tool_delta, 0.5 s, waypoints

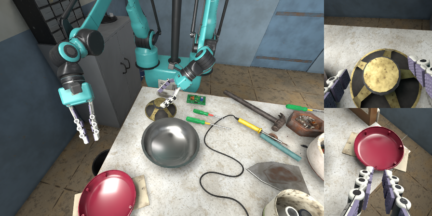R -234 404 272, 24 74 -63, -93 -1 -36, 18. L -12 492 545, -70 70 -10, -14 0 99, 98. Camera 579, -1 72 69, 100 2 0

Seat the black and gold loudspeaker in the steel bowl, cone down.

R500500500 L486501525499499500500
